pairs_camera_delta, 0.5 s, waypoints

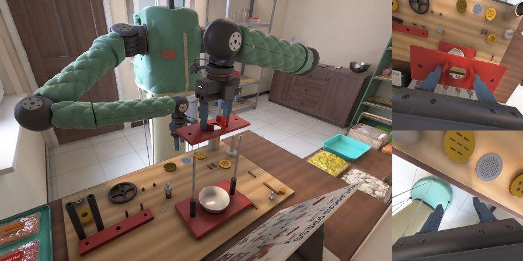R -81 67 971, -2 87 49, -25 47 -85, 68. L 53 -27 552, -3 87 49, 82 -26 50, 69. Base. Camera 571, 3 -87 -49

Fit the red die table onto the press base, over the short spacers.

R: position x=+0 y=+0 z=+0 | L: position x=+13 y=+33 z=-15 rotation rx=-0.2 ry=+0.0 rz=-0.1 grip=-10 | base forward=+0 left=+0 turn_left=+0.0
